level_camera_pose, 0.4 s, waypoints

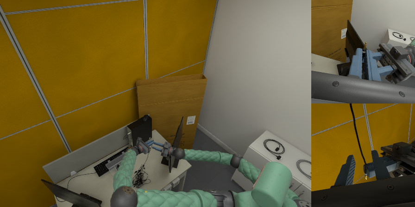R -2 1160 891, -95 -11 30, -31 0 -95, 33. L -22 1116 890, 70 25 67, 69 1 -72, 6. Camera 1702, 0 63 78, 100 -1 0
R500790473405489530469500405033 L495779472570525567569501428006

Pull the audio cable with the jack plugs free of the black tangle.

R492789476405490531469500405033 L495779472570525567569501428000
